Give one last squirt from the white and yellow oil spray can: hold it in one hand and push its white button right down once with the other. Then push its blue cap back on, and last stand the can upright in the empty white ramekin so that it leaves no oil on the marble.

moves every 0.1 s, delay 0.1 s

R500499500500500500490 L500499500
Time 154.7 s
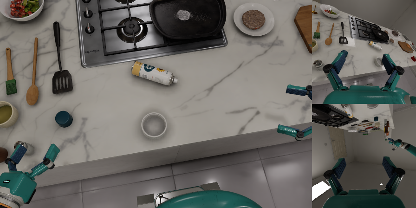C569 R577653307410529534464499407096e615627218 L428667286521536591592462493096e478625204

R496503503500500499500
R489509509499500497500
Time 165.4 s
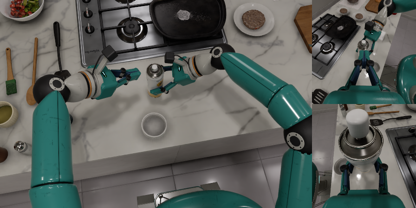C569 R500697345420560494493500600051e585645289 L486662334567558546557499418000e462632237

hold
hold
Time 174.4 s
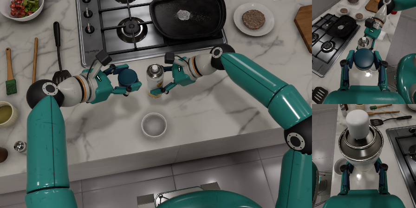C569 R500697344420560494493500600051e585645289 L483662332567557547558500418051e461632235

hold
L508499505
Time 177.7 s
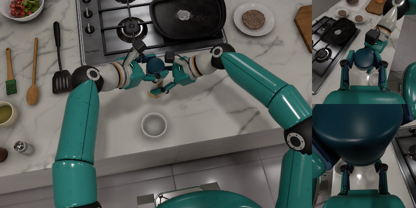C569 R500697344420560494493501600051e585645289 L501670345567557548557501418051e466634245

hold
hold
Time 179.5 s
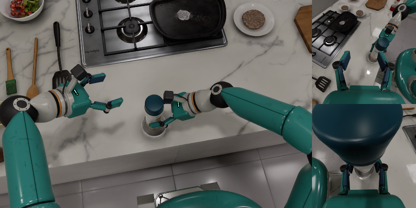C569 R499704318420560495493500600051e590635276 L471662323567557547558500418074e459631229

hold
hold
R500508500
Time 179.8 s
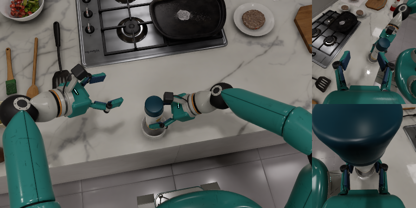C569 R499704318420560494493500600051e590635276 L471663323567557547558500418074e459632229

R501518500
R501523500
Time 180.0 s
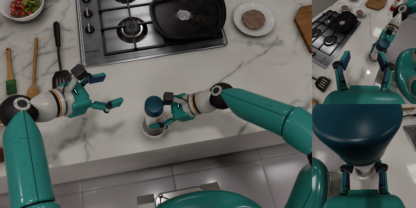C569 R499705318420560494493500600051e590635276 L471663323567557547558500418074e459632229

R501522501
R501519500
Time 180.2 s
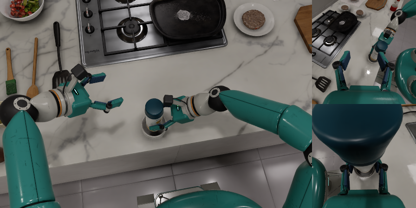C569 R499710318420560494493500600051e589637279 L471663323567557547558500418074e459632229

R501513500
R500509499
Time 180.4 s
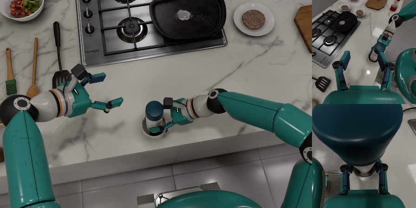C569 R499715318420560494493500600051e588638281 L471663323567557547558500418074e459632229

R500506499
R500503499
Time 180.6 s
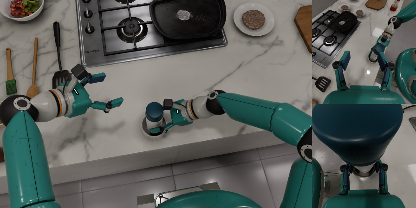C569 R499718318420560494493500600051e587639282 L471663323567557547558500418074e459632229

hold
L500499499
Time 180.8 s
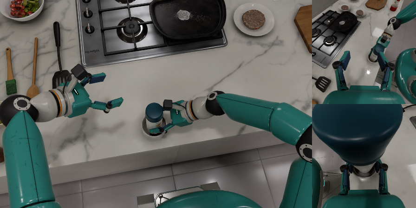C569 R499718318420560494493500600051e587639282 L471662323567557547558500418074e459631229

hold
R501501500500500500531
hold
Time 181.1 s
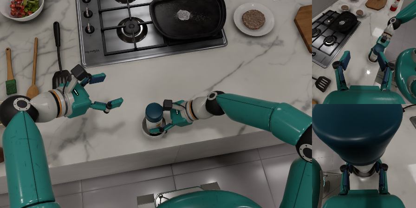C569 R499718318420560494493500600051e587639282 L471663323567557547558500418074e459631229

hold
hold
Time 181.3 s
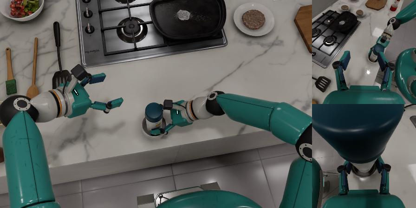C569 R500719319420560494493500600066e587640282 L471663323567557547558500418074e459632229

hold
hold
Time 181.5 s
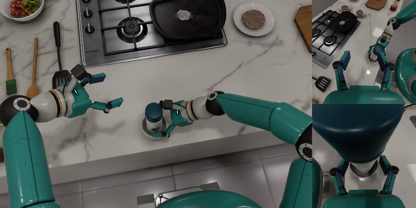C569 R500719318420560494493500600082e587640282 L471663323567557547558500418074e459631229

R501498499
R509496500
R520492501
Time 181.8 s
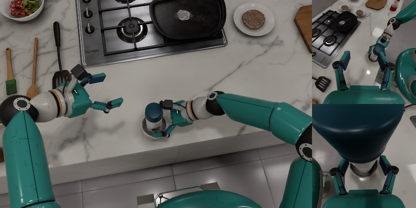C569 R500719318420560494493500600082e587640282 L471663323567557547558500418074e459631229

R531488502
R539484502
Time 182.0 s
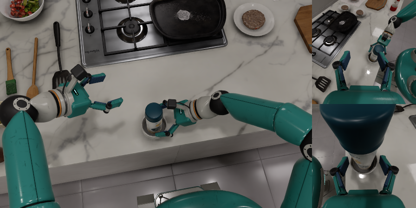C569 R504717319420560494493500600082e590639281 L471663323567557547558500418074e459631229

R540476502
R539470502
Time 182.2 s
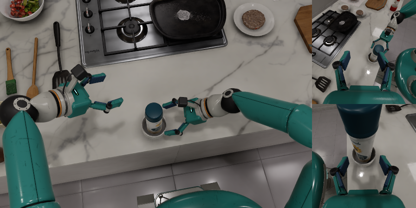C569 R512714319420560495493500600082e596637278 L471663323567557547558500418074e459631229

R535467502
R530468502
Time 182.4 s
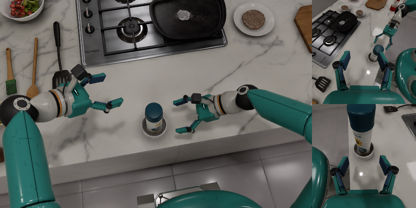C569 R521708320420560495493500600082e602634273 L471663323567557547558500418074e459631229

R523474501
R516481501
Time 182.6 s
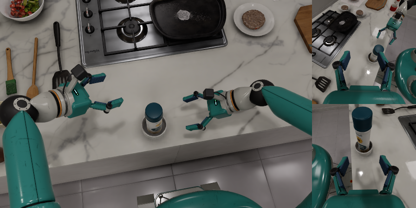C569 R527701320420560495493500600082e606633269 L471663323567557547558500418074e459631229

R508489500
R503495500
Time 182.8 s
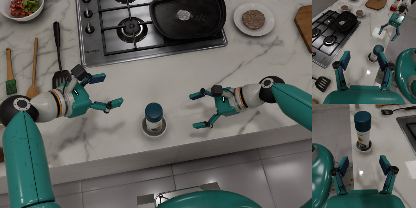C569 R531697320420560494493500600082e608632266 L471663323567557547558500418074e459631229

hold
hold
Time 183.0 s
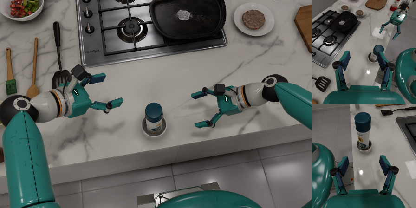C569 R532696321420560494493500600082e609632266 L471663323567557547558500418074e459631229

hold
hold
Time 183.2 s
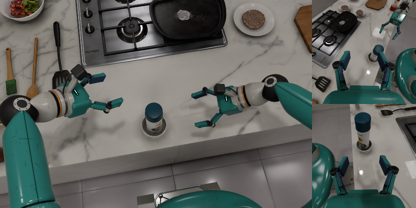C569 R532696321420560494493500600082e609632266 L471663323567557547558500418074e459631229

hold
hold
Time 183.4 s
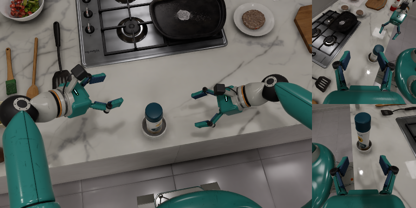C569 R532696321420560494493500600082e609632266 L471663323567557547558500418074e459631229

hold
hold
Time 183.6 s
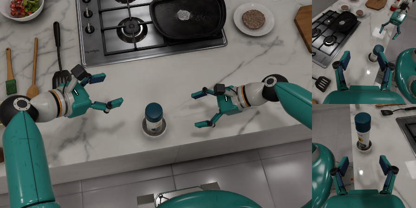C569 R532696321420560494493500600082e609632266 L471663323567557547558500418074e459631229

done
